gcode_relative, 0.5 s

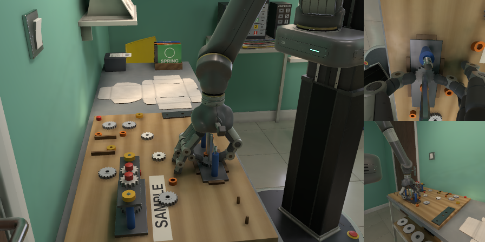R 522 85 37, 0 0 -100, 91 -41 0, 39, tips 0 -31 158, 30 95 176, 0 31 160, -30 96 176. Base. Camera 1016 761 555, -46 -78 -43, -86 51 0

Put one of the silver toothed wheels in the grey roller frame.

G91 G1 X0.3 Y-0.4 Z14.1 A0.0 B0.0 C0.0 S46.8
M100 (thumb) 0.0 -13.5 4.3
M100 (index) 0.0 5.0 -2.5
M100 (middle) 0.0 18.7 6.1
M100 (ring) 0.0 5.1 -2.5
